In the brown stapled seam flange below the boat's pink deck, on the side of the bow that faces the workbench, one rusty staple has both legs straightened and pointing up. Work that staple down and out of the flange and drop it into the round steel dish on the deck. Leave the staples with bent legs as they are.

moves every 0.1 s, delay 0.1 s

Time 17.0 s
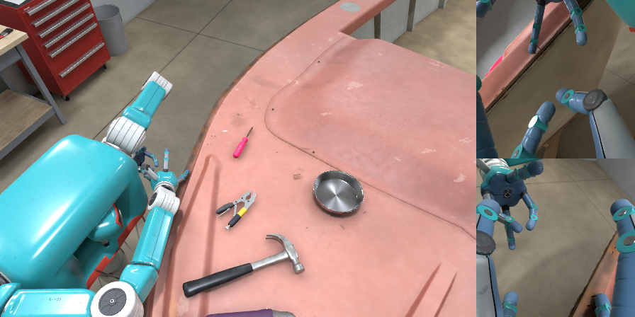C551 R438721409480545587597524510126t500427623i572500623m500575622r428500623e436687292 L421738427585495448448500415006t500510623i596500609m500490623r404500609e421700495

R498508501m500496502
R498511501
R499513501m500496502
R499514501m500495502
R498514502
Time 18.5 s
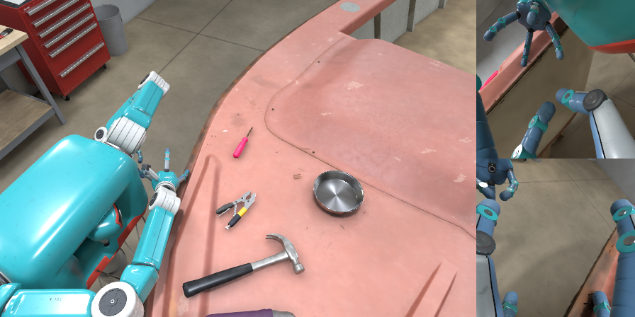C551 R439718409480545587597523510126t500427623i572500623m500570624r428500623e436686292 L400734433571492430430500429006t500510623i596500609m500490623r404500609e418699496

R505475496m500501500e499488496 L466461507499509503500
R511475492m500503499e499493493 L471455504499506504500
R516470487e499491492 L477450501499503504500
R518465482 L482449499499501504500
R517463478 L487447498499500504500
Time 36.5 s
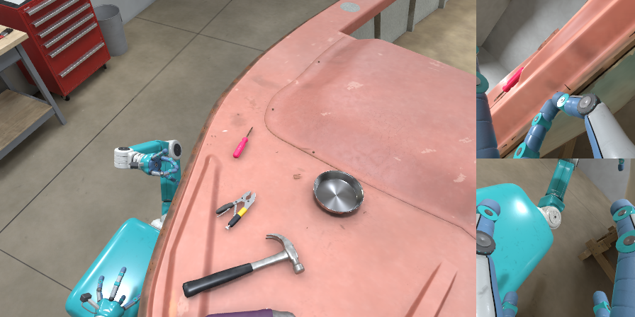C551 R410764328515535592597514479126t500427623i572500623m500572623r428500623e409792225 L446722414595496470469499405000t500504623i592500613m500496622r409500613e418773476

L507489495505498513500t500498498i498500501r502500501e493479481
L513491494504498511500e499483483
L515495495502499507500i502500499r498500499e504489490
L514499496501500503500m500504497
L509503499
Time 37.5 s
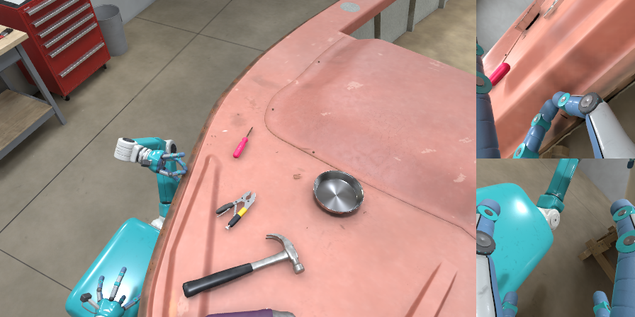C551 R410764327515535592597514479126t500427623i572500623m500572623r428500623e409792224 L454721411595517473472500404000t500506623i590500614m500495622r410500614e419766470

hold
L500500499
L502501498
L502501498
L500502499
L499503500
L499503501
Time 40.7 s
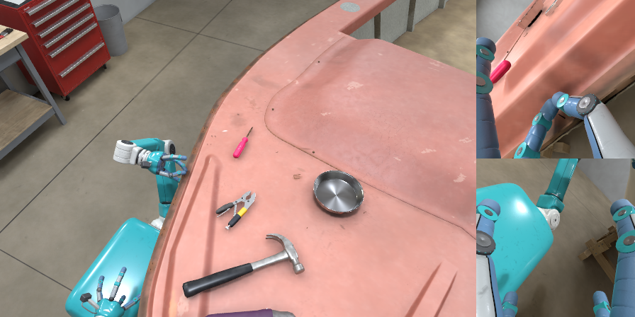C551 R410764327515535592597514479126t500427623i572500623m500572623r428500623e409792224 L454721410595517476475500403000t500505623i576500622m500496623r424500622e418766469

L499499500
L499501500t500497498m500505497
L499504500i504500498m500504497r495500498
L499506500t500498498i507500496r493500496
L500508500i508500496r493500496
L500509500t500496497i507500496m500506496r494500496
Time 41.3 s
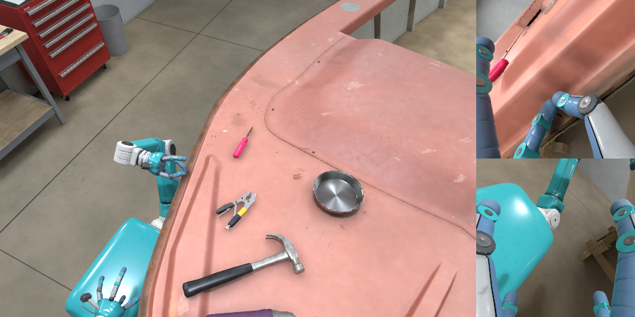C551 R409764327515535592597514479126t500427623i572500623m500572623r428500623e409792224 L454723410596516476475499403000t500506623i580500620m500496622r420500620e419767471

L501512501t500491495i503500499m500510494r497500498
L502510502t500487493i497500501r502500501
L502510501i496500502r505500503
L502511502t500488494m500508496r505500503
Lt500491496i498500501m500504499r503500501
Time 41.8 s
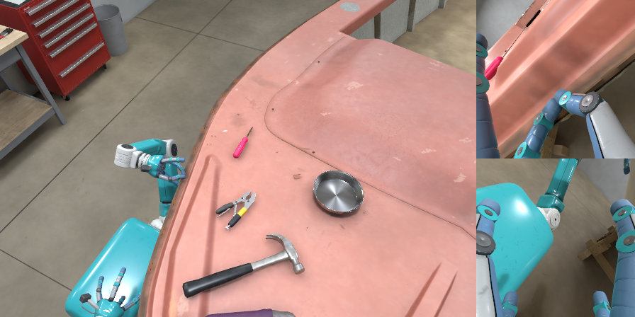C551 R409764327515535592597514479126t500427623i572500623m500572623r428500623e409792224 L453725410596514475475498403000t500508624i581500619m500500620r419500619e420769472

Li501500500r499500499
Li502500499r496500498
L503509501
L502505501i502500498r497500498
L501499501
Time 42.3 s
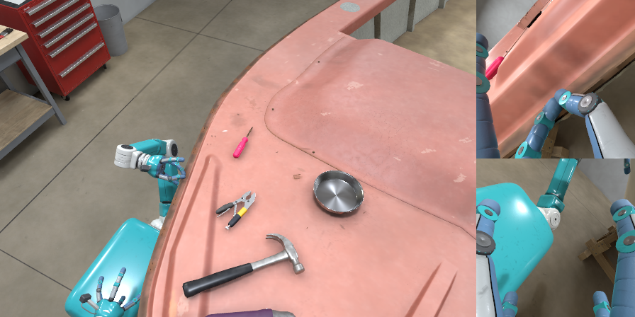C551 R409764327515535592597514479126t500427623i572500623m500572623r428500623e409792224 L453725410596514475475498403000t500508625i582500619m500500620r417500618e420768472

L500492501
L499486501
L496484503
L493486503t500492496m500504497e499493493
L494491502t500491495i499500501m500506496r501500501e503495495
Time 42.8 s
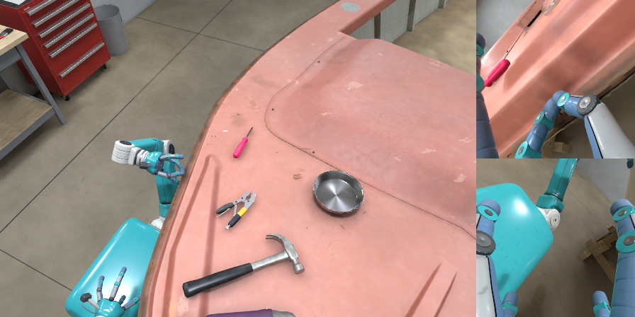C551 R410764327515535592597514479126t500427623i572500623m500572623r428500623e409792224 L452720411595517476475499403000t500506624i583500617m500499621r417500617e417765468

L498496501t500490494m500508495r502500501e502498498
Lt500489493i497500502m500509494r503500502
Li496500502m500510494r504500502
Li495500503
Lt500494497i495500503m500502499r504500502
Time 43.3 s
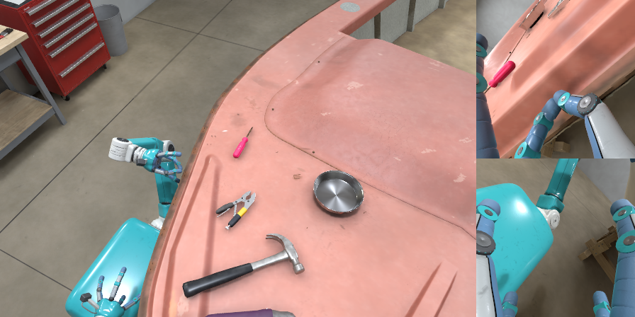C551 R409764327515535592597514479126t500427623i572500623m500572623r428500623e409792224 L451719411595517476475500403000t500507624i580500619m500499621r420500619e418764468

L497497501t500495497i500500501m500501499r500500501
L493493502t500495497i504500498m500501499r497500499e504495495
L490489502t500496497i506500497m500501499r495500497e510491491
L492487502i505500497r495500497e511489489
L495490502i504500497e509492491
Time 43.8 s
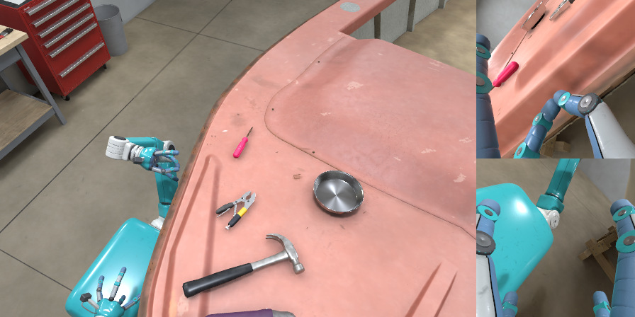C551 R410764327515535592597514479126t500427623i572500623m500572623r428500623e409792225 L448715411595517476475500403000t500507624i582500619m500498621r418500619e421761464

L497495501r497500498
hold
Li502500499
hold
L500499500t500497498i497500502m500498501r503500502
Lt500490497i484500509m500494504r518500510
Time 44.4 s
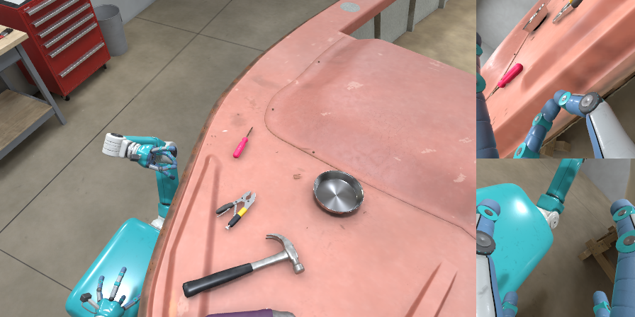C551 R410764327515535592597514479126t500427623i572500623m500572623r428500623e409792225 L447714412595517476475500403000t500507623i586500616m500498621r414500616e422760463

Lt500481493i457500516m500491506r539500515
Lt500474488i446500513m500485508r557500513
Lt500476486i450500507m500490505r553500506
Lt500486491m500496502
Lr518500498
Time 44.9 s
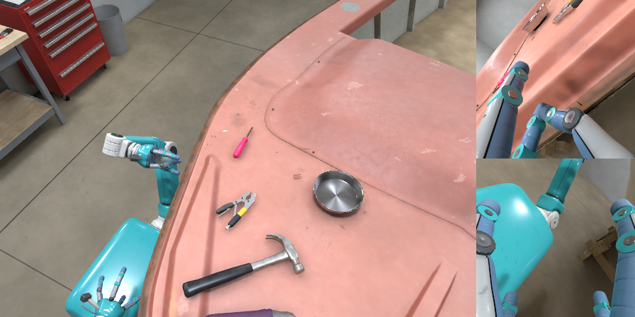C551 R410764327515535592597514479126t500427623i572500623m500572623r428500623e409792224 L447714412596517476475500403000t500483614i532500633m500479630r470500632e422760463

Lt500501500i485500497m500506498r515500496
Lt500503500i453500470m500544469r548500465
Lt500513503i447500419m500550416r548500414
Lt500518500i489500393m500520392r505500392
Lt500515499i499500394m500508392r494500394
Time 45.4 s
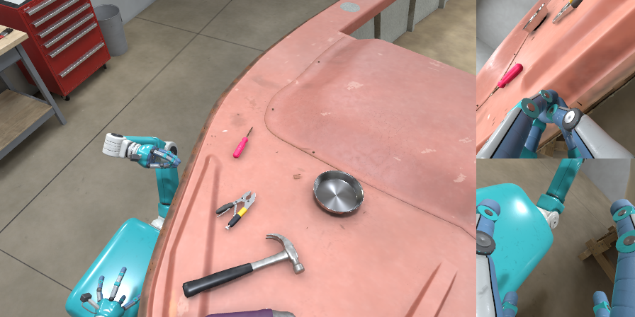C551 R410764327515535592597514479126t500427623i572500623m500572623r428500623e409792224 L447714412596517476475500403000t500489614i505500624m500487626r500500621e422760463

Lt500515503i500500395m500506394r493500396
Lt500512506i502500397m500502397
Lt500511508r493500400
Lt500512511i503500403m500501401r492500402
L500497500500502499500t500512512i504500406m500499406
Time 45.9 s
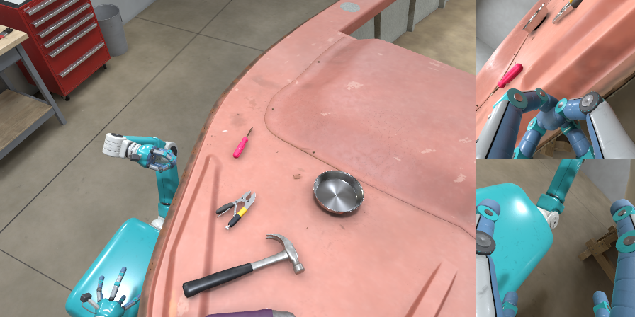C551 R410764327515535592597514479126t500427623i572500623m500572623r428500623e409792224 L447714412596517476475500403000t500494600i505500611m500493611r499500610e422760463

L501493500501506498500t500513515m500499409r491500407
L502490501501510497500i504500411m500498411r490500409
L503488502500514496500t500512517i505500412r489500410
L504487502500516495500m500498412r489500410
L504487501501516495500i506500413m500497412r488500410
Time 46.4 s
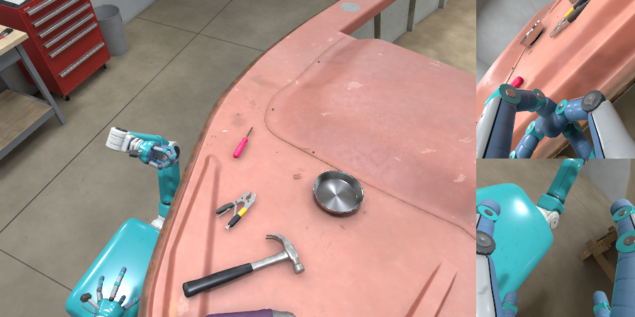C551 R409764327515535592597514479126t500427623i572500623m500572623r428500623e409792224 L448709411590512459459502409000t500496595i505500606m500493607r498500606e427762466

L505488500501516495500t500509515
L505490500501517495500t500510517
L507491501501517495500t500511517
L507491500501516496500t500510516
L507492500501516496500
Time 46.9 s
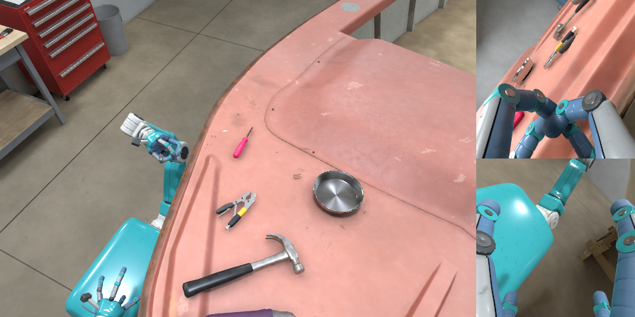C551 R410764327515535592597514479126t500427623i572500623m500572623r428500623e409792224 L452704411574506433433509426000t500496594i505500606m500493606r498500605e435766469

L507493500501516495500t500509515
L508493500501516495500t500510516i506500414m500496412
L509494500500516495500
L509495499500516495500
L510496500501516496500t500511518m500496413
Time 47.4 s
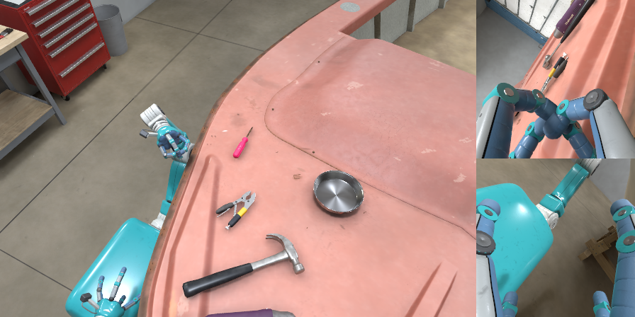C551 R410764327515535592597514479126t500427623i572500623m500572623r428500623e409792224 L456701410551502414415517450000t500497592i506500604m500492605r498500604e443769470

L509496499501516496500t500510516i504500416m500498414
L510496499501516495500t500511518
L510497500501515495500t500512518m500497413
L508498500500512496500t500512518m500500414r490500414
L504498500500508498500i506500415m500497413
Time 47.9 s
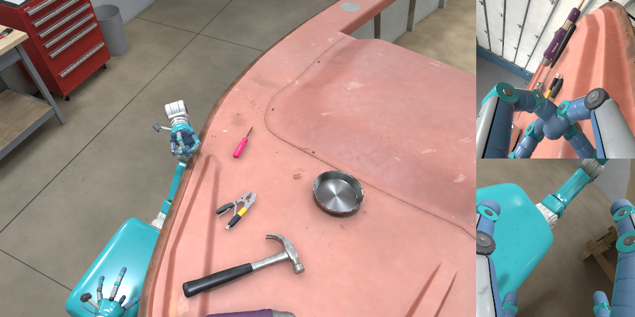C551 R410764327515535592597514479126t500427623i572500623m500572623r428500623e409792224 L461699409522500402406526479000t500497592i506500603m500492604r498500603e449771470

Li502500416m500499415
L499499500t500511518i504500417m500496414
Lt500513519i502500416m500498415
Lt500512519i505500416m500500415r489500414
L498501496t500514520i504500418m500497415r493500415
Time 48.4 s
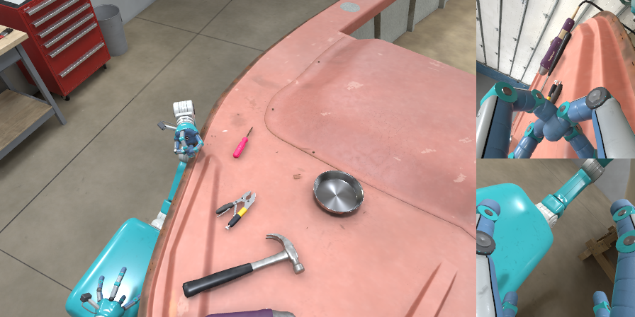C551 R410764327515535592597514479126t500427623i572500623m500572623r428500623e409792224 L462699409519500402405526482000t500497590i506500602m500492603r498500601e449771469

L495504488t500512519i501500417m500498416r489500415
L492507480t500512520i505500418m500499417r491500417
L490510475t500512523i504500419m500501418r489500419
L489513472t500512528
L489516472t500506532
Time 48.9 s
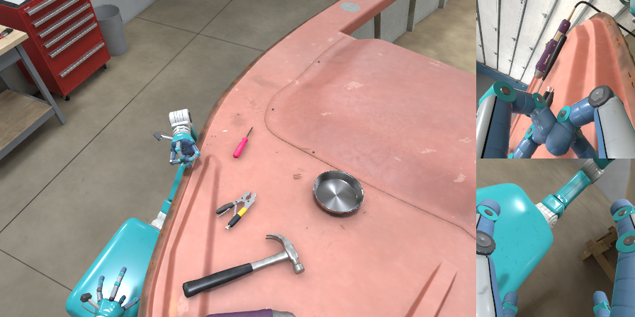C551 R410764327515535592597514479126t500427623i572500623m500572623r428500623e409792224 L458705398519500402405526482000t500505573i508500584m500492589r495500582e451773471

L491517476t500503535i500500434m500499430r495500434
L495515482t500501541i504500444m500492437r495500444
L497511489t500498541i504500456m500492449r495500457
L498505495t500500535i505500461m500492453r495500457
L499500499t500498532i502500460r494500459
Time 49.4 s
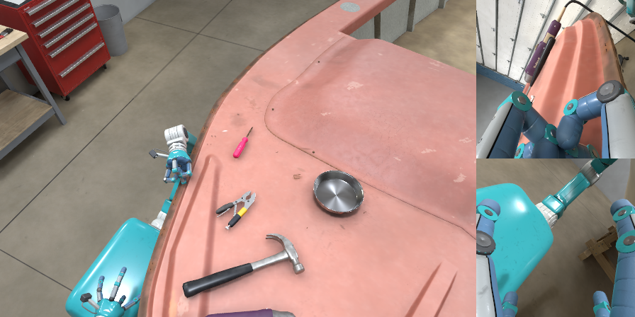C551 R410764327515535592597514479126t500427623i572500623m500572623r428500623e409792224 L456712389519500402405526482000t500507596i510500560m500497566r490500560e452776473

Lt500501514i503500459r496500459
Lt500499505i505500461r495500457
L499499501t500497503i502500461m500493453r496500459
L499500501500501499500i503500459r495500458
L499501501i505500461r493500460
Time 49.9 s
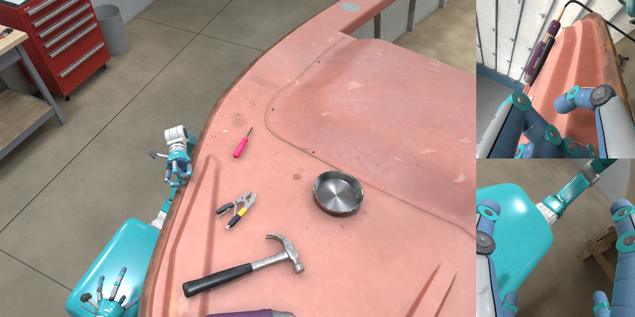C551 R410764327515535592597514479126t500427623i572500623m500572623r428500623e409792224 L455712389518500402405526483000t500507612i510500560m500497566r490500560e452777473

L499502501t500498500i502500461r496500459
L499502501i503500460r495500458
L499502501t500498500i505500462r494500460
L499502500t500498500i502500461m500494453r496500459
L499503500i503500460r495500458
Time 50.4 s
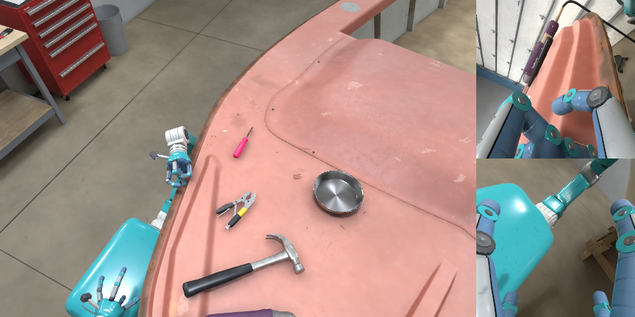C551 R410764327515535592597514479126t500427623i572500623m500572623r428500623e409792224 L455714389518500402405527483000t500504612i510500560m500497566r490500560e453778474

Lt500498500i504500462r492500458
L500499500t500499501i502500461m500494452r490500452
L500498501i503500460r486500448
Li504500462r487500449
Li502500462r493500456
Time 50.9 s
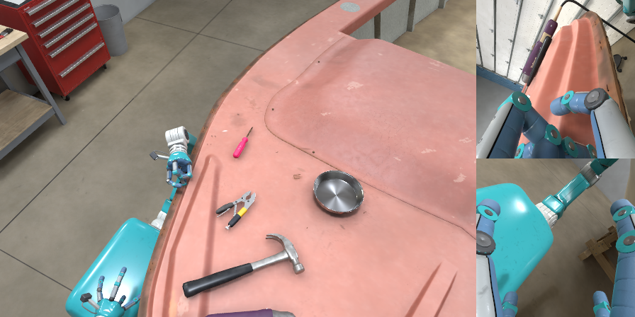C551 R410764327515535592597514479126t500427623i572500623m500572623r428500623e409792224 L456714389518501402405527483000t500503614i510500560m500497566r490500560e453778474

Li503500460m500495452r490500457
Li504500462r488500451
Li502500462r486500449
L499500500499499501500t500500501i503500460r485500450
L500502500i504500462r489500448
L500503500i502500462r488500447
Li503500461r488500448
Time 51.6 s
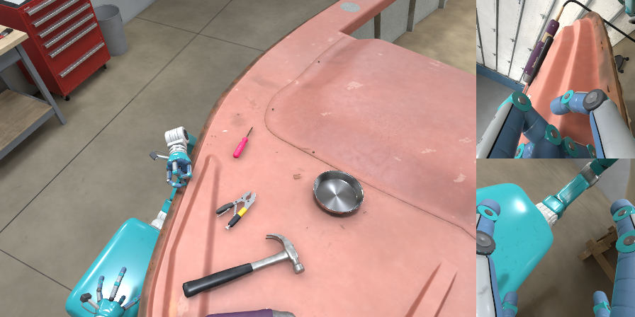C551 R409764327515535592597514479126t500427623i572500623m500572623r428500623e409792224 L455714389519500402405526482000t500503614i510500560m500497566r490500560e453778474

L500503501i504500463r491500447
Li502500462r491500445
Li503500461r492500446
Li504500463m500496452r491500444
L500503501i502500462r491500446
L501504501i503500461r494500445
L501505500i504500463m500496451r493500443
L502506500i502500462r492500445
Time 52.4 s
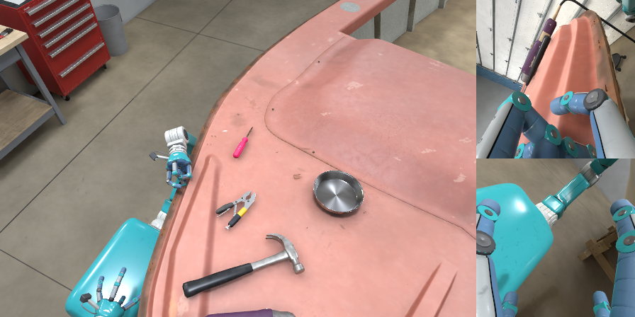C551 R409764327515535592597514479126t500427623i572500623m500572623r428500623e409792224 L455714389518502402405527483000t500503614i510500560m500497566r490500560e453778474

Li503500461r494500445
L502506501i504500463r493500443
Li502500462r492500445
L504504503i503500461r495500445
Li504500463r493500443
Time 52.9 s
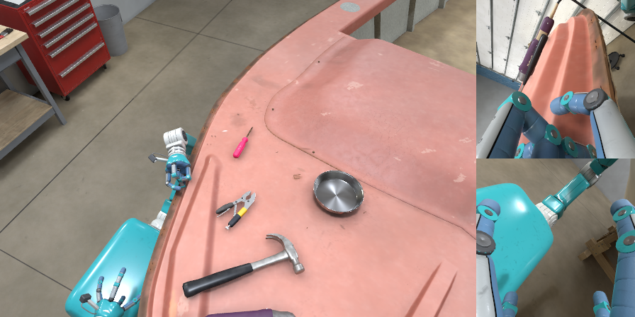C551 R409764327515535592597514479126t500427623i572500623m500572623r428500623e409792224 L455716388520502402405526482000t500503614i510500560m500497566r490500560e453778474

L503498504i502500462r494500445
L501493503i503500461r493500444
L499489505499502499500i504500463r491500446
L497490513499504499500i502500462r494500445
L497494517499504500500i503500461m500497451r495500452
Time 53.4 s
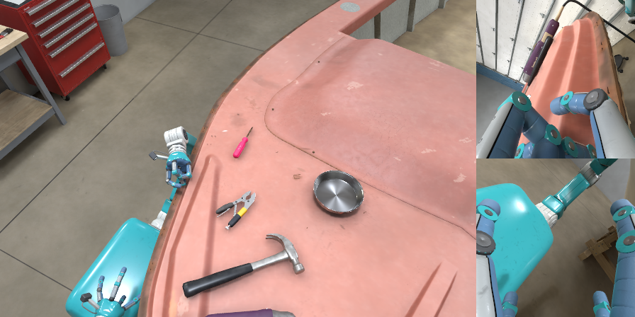C551 R409764327515535592597514479126t500427623i572500623m500572623r428500623e409792225 L455713391517500402405526483000t500503614i510500560m500497566r490500560e453778474

L500498516i504500463r494500459
L501501510i502500462r496500460
L500502504i503500461r495500459
L500502502i504500463r494500461
L500502501i502500463r497500461
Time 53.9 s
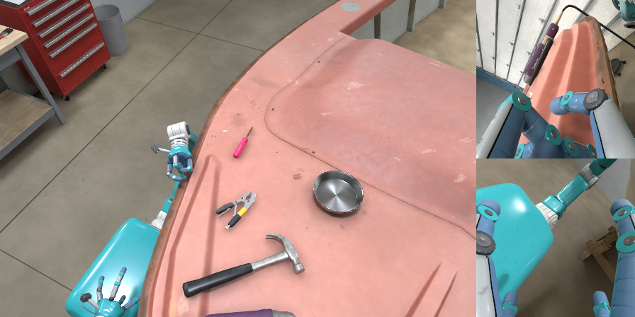C551 R410764327515535592597514479126t500427623i572500623m500572623r428500623e409792225 L455713395515499401404525485000t500503614i510500560m500497566r490500560e454780475

L500502500i503500461r496500459
Li504500463r495500459
Li502500463r489500453
L500501500i503500461r485500452
L500501500500500500500i504500463r488500450
Li502500463r487500448
Li503500461r487500450
L500502500i504500463r490500448
L500503500i502500463r489500446
L501505500i503500461r489500448
L501507500i504500463r492500446
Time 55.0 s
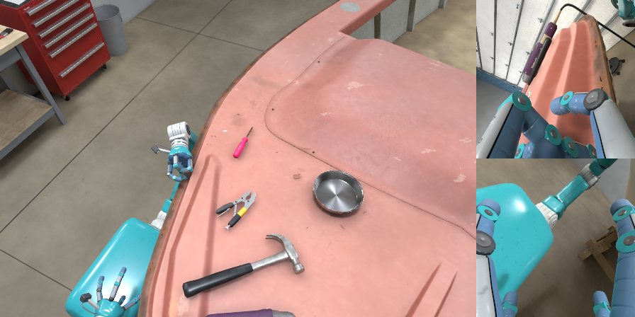C551 R409764327515535592597514479126t500427623i572500623m500572623r428500623e409792224 L455714395515500401405526485000t500503614i510500560m500497566r490500560e454780475

L502508500i502500463r492500445
Li503500461r493500446
Li504500463r493500444
Li502500463r492500446
Li503500461r494500445
L502506501i504500463r493500444
L502508501i502500463r492500446
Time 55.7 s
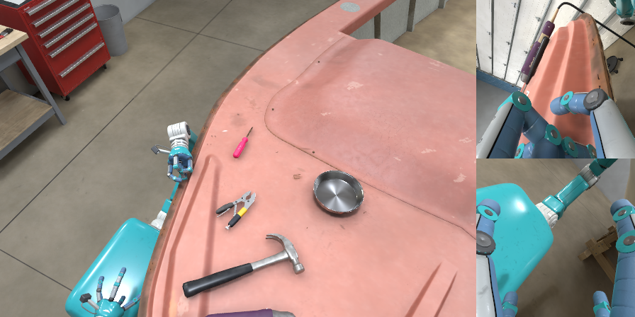C551 R409764327515535592597514479126t500427623i572500623m500572623r428500623e409792224 L455715395515502401405527486000t500503614i510500560m500497566r490500560e454780475

L502509501i503500461r494500445
L502510501i504500463r493500444
L502510501i502500463r492500446
L502509501i503500461r495500445
L502508501i504500463r493500444
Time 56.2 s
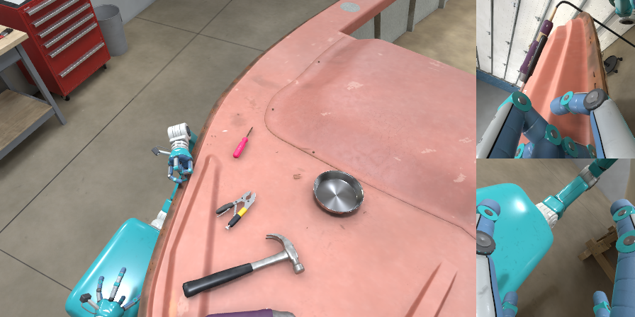C551 R409764327515535593597514479126t500427623i572500623m500572623r428500623e409792224 L455716395515502401405527486000t500503614i510500560m500497565r490500560e455782476

Li502500463r494500445
Li503500461r493500444
Li504500463r492500446
Li502500463r494500445
L502506501i503500461r493500444
L501501501i504500463r492500446
L498495502i502500463r494500445
L492488504496498501500i503500461r493500444
L482484507496494502500i504500463r494500454
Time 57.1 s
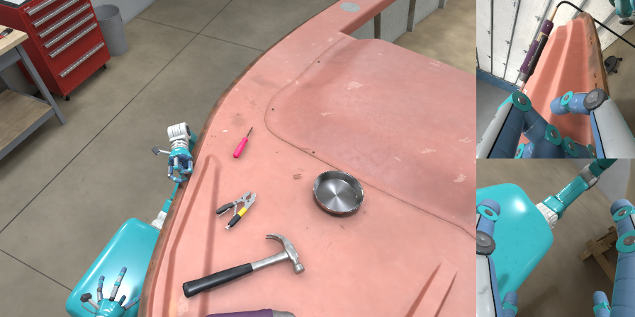C551 R410764327515535592597514479126t500427623i572500623m500572623r428500623e409792225 L454714396517501401405526484000t500503614i510500560m500497566r490500560e454780475

L470486511496489504500i502500463r497500459
L466490515495486505500i503500461r496500459
L470494514496487504500i504500463r496500461
L479497509498490503500i502500463r495500460
L490499504499495502500i503500462r494500462
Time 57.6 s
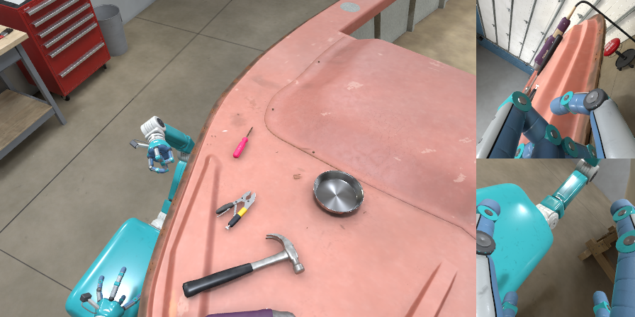C551 R409764327515535592597514479126t500427623i572500623m500572623r428500623e409792225 L439710402538496408409517462000t500503614i510500560m500497565r490500560e445775475

L497499501i504500463r496500461
Li502500463r495500460
Li503500462r494500462
Lt500502501i501500466m500501454r500500464
Lt500513508i488500477m500513466r516500475
Lt500538513i473500513m500527502r528500513
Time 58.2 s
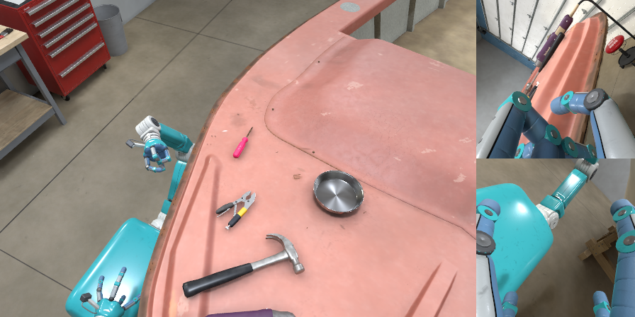C551 R410764327515535592597514479126t500427623i572500623m500572623r428500623e409792225 L439710402538496408409517461000t500506617i510500560m500498566r490500560e445775475

Lt500552510i495500555m500505543r507500554
Lt500552501i546500570m500456560r458500571
Lt500532497i588500540m500419542r409500537
Lt500519495i589500507m500427512r409500515
Lm500461497r444500483
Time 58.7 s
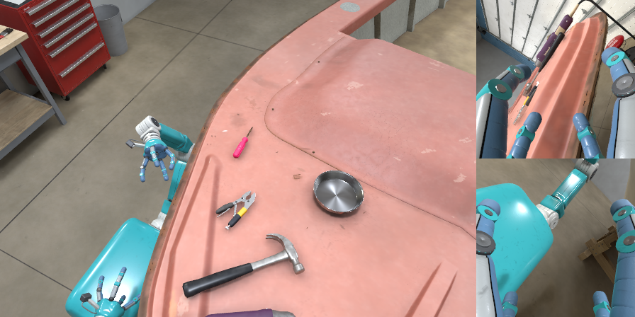C551 R410764327515535592597514479126t500427623i572500623m500572623r428500623e409792225 L439710402538496408409517462111t500569625i576500622m500444626r425500622e445775475

Lm500483496r482500489
Lt500501500i508500493r492500494
Lr495500495
L499500501500499500500t500492501i501500499m500509500r496500496
L499501501499498499500t500487500m500514500
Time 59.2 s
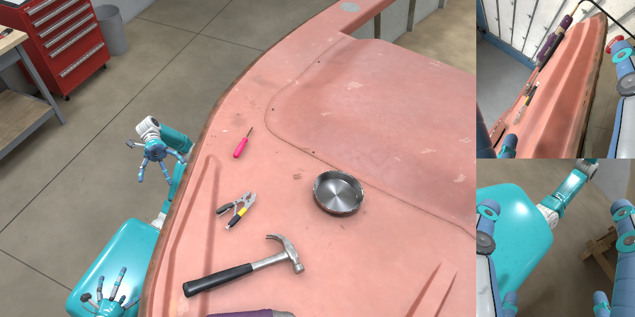C551 R410764327515535592597514479126t500427623i572500623m500572623r428500623e409792224 L439710402539496408409517461126t500571624i597500607m500430622r406500611e445775475

L498503501499496499500m500514500
L498505502499494500500t500492499m500513500r497500497
L497506503498493500500t500494499m500514500
L496506504497493500500t500495500m500514501
L497506504497493500500t500494500m500513500
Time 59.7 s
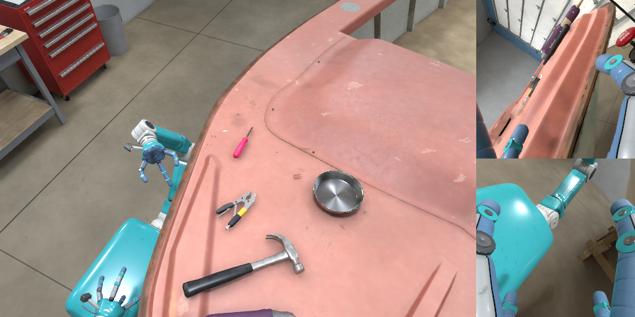C551 R410764327515535592597514479126t500427623i572500623m500572623r428500623e409792224 L438713404549493413414516451090t500556623i597500608m500452623r407500611e444776476

L497506504497493500500t500493500m500513500
L497506504497493500500t500492500i500500501m500512500r497500497
L497505503497493500500t500491500m500512500
L497505503497493500500t500491500m500512500
L497506503498493500500t500490500m500511500
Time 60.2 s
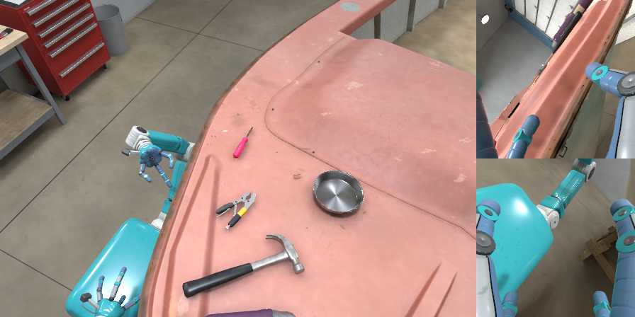C551 R410764327515535592597514479126t500427623i572500623m500572623r428500623e409792225 L437716406560488421422513439060t500543623i596500609m500470623r407500612e443777477

L497506504498493500500t500488500m500511500
L498506504497493499500t500488500m500512500
L498506504497493499500t500488500m500512500
L498506504497493500500t500488500m500511500
L498506503497493500500t500488500m500506500
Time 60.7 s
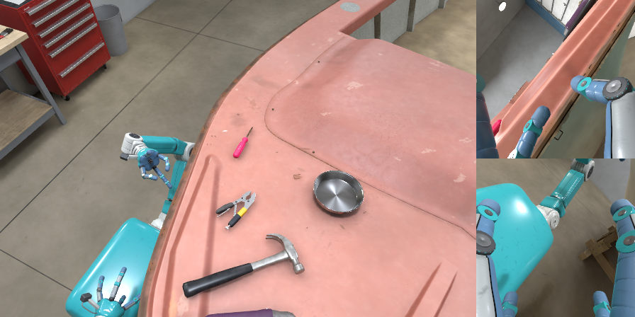C551 R410764327515535592597514479126t500427623i572500623m500572623r428500623e409792225 L436720408570483431431510428026t500525623i595500610m500486623r407500612e441778478

L498506503497493500500t500488500m500504500
L499506504497493500500t500488500
L499506504497493499500t500497498i501500499m500508497r497500497
L499506504498493499500t500499500m500501500
L499506504498493500500t500496498m500505497
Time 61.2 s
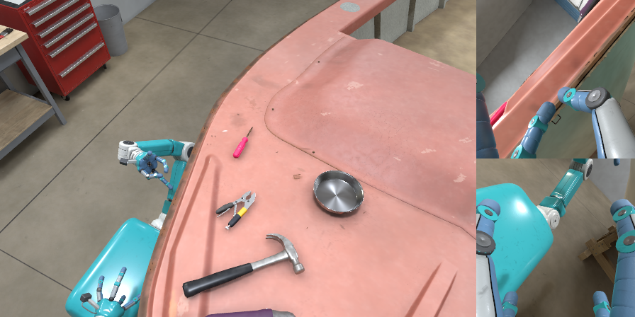C551 R410764327515535592597514479126t500427623i572500623m500572623r428500623e409792224 L436724410578479442442507419007t500513622i595500610m500493622r408500612e440778478

L500506503497494500500t500489496i499500501m500512493r499500499
L501506503497493499500t500500501i502500498m500498501r496500496
L501506504497493499500t500501500i502500498m500500501r496500496
L502506504497493499500t500502502m500494503r497500497
L504507504498493499500i503500497r497500497
